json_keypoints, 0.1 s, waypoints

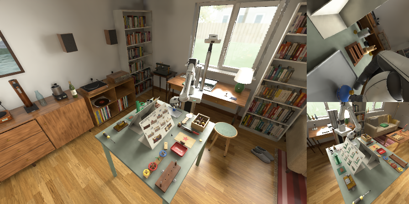R 418 -114 72, -40 2 -92, -14 -99 4, 4, tips 21 48 177, 22 85 178, 9 62 106, -14 57 94, -30 55 85. Base. Camera 1767 191 1064, -76 -34 -56, -40 92 -1
{"arm": {"points": [466.1, -115.8, 181.6, 419.7, -101.9, 71.2, 416.3, -125.3, 72.2], "thumb": [21.1, 48.3, 177.1], "index": [22.2, 84.6, 178.0], "middle": [8.5, 61.8, 105.5], "ring": [-14.0, 57.1, 93.7], "little": [-30.1, 55.3, 84.6]}, "base": [0.0, 0.0, 0.000]}

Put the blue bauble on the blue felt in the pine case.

{"arm": {"points": [465.6, -114.9, 174.2, 419.6, -101.1, 63.5, 416.4, -125.2, 64.5], "thumb": [21.0, 48.5, 177.0], "index": [22.0, 84.7, 178.0], "middle": [8.4, 61.8, 105.7], "ring": [-14.1, 57.6, 93.0], "little": [-29.7, 55.3, 84.6]}, "base": [0.0, -0.1, 0.000]}
